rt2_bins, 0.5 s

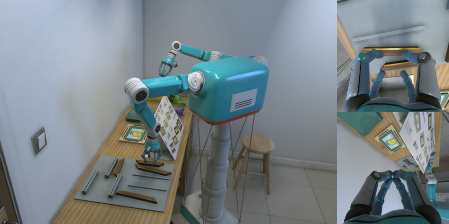R 490 144 398, -13 57 -81, -81 41 41, 5, tips 0 -9 124, 9 0 123, 0 9 123, -9 0 123. L 50 471 88, 0 1 -100, 11 99 1, 57, tips 0 35 123, 35 0 123, 0 -35 123, -35 0 123. Base. Camera -1107 1143 1079, 74 -49 -46, -54 -84 4

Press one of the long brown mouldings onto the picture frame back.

0 128 128 128 128 128 128 247 128 128 128 128 128 128 128 128 128 128 128 128 123 128 98 130 128 132 140 128 128 128 128 128 128 128 128 128 128 128 128 128 128 128
